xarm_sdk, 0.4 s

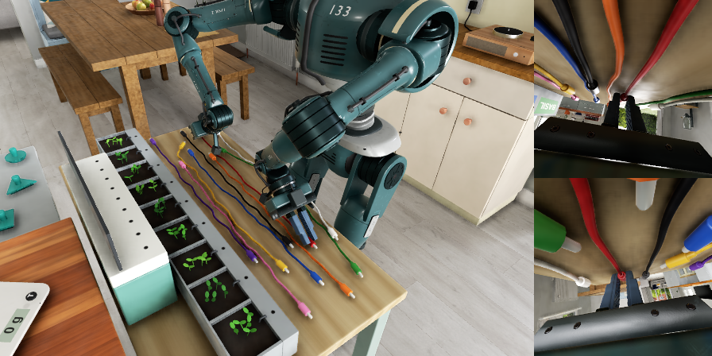R 289 -366 15, 1 -77 -64, 100 1 0, 12. L 291 213 15, 0 77 -64, -100 0 0, 12. Base. Camera 727 671 673, -45 -65 -61, -82 57 0
right.set_servo_cartesian([289.2, -366.3, 15.4, 180.0, 50.3, 90.5])
right.set_gripper_position(94)
left.set_servo_cartesian([291.2, 213.4, 15.4, 179.6, 50.2, -90.1])
left.set_gripper_position(93)
base.move(0.0, 0.0, 0.0)

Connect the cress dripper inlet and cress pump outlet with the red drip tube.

right.set_servo_cartesian([289.5, -366.6, 27.0, 179.7, 49.9, 90.3])
right.set_gripper_position(0)
left.set_servo_cartesian([290.8, 212.5, 26.8, 179.3, 49.7, -90.2])
left.set_gripper_position(0)
base.move(-0.2, 0.0, 0.0)
